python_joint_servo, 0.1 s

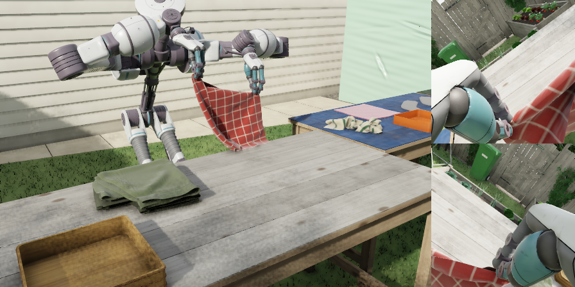R joints 126 44 -68 131 61 -97 75, 633 -62 1138, 18 2 -98, 98 10 18, 0, tips 19 53 152, 31 62 155, 6 63 155. L joints 120 70 -77 136 57 -75 63, 634 226 1039, 17 -2 -99, -98 10 -17, 0, tips 21 -48 154, 29 -64 155, 7 -61 155. Torso joints 365. Base. Camera 2004 -803 1383, -81 48 -33, 52 86 -2
right.servo_j([2.192, 0.768, -1.195, 2.292, 1.060, -1.692, 1.300])
right.gripper.move(0.000)
right.move_thumb(0.019, 0.053, 0.152)
right.move_index(0.031, 0.062, 0.155)
right.move_middle(0.006, 0.063, 0.155)
left.servo_j([2.102, 1.226, -1.344, 2.380, 0.993, -1.313, 1.103])
left.gripper.move(0.000)
left.move_thumb(0.021, -0.048, 0.154)
left.move_index(0.029, -0.064, 0.155)
left.move_middle(0.007, -0.061, 0.155)
torso.move(0.365)
base.move(0.000, 0.000, 0.000)

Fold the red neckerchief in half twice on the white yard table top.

right.servo_j([2.193, 0.765, -1.195, 2.289, 1.064, -1.697, 1.304])
right.move_thumb(0.025, 0.082, 0.139)
right.move_index(0.028, 0.040, 0.145)
right.move_middle(0.007, 0.053, 0.149)
left.move_thumb(0.025, -0.081, 0.139)
left.move_index(0.029, -0.043, 0.145)
left.move_middle(0.007, -0.050, 0.148)
